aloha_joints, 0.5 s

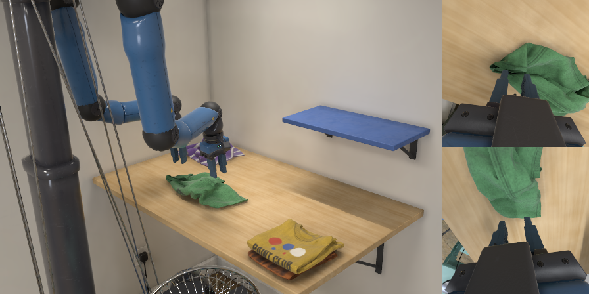R joints -25 1 90 -2 -84 -63, 439 -58 130, 13 3 -99, 99 -4 13, 33. L joints -3 2 85 0 -81 23, 461 195 101, 9 0 -100, 33 -94 3, 27. Torso joints 839. Base. Camera -615 -1298 815, 61 71 -34, 75 -66 -4
[-0.059, 0.028, 1.477, -0.008, -1.416, 0.396, 0.29, -0.428, 0.023, 1.570, -0.028, -1.465, -1.098, 0.35, 0.839, 0.000, 0.000, 0.000]

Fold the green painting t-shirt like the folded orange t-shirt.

[-0.096, 0.057, 1.420, -0.008, -1.392, 0.552, 0.29, -0.509, 0.072, 1.458, -0.037, -1.396, -1.263, 0.32, 0.839, 0.000, 0.000, 0.001]
